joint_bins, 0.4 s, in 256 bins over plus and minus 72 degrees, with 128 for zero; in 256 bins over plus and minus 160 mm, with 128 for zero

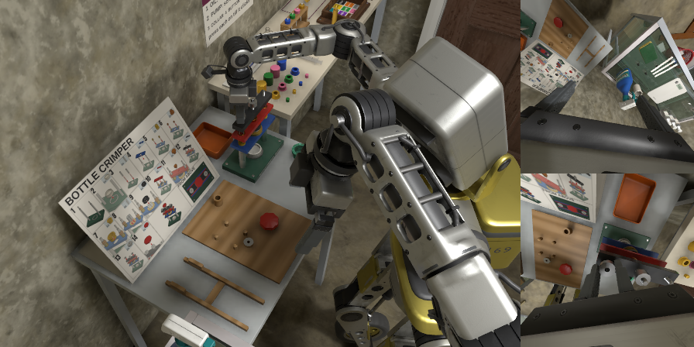R joints 83 76 -79 95 89 -94 -160, 418 -436 1018, 0 0 -100, -3 -100 0, 27. L joints -19 147 73 101 136 -97 64, 316 119 1349, 29 -1 -96, 0 100 -1, 110. Torso joints 463. Base. Camera 386 533 1953, -1 -63 -78, -100 3 0

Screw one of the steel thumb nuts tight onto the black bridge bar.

125 128 129 128 127 130 167 36 128 128 128 128 128 128 128 255 128 128 128 128
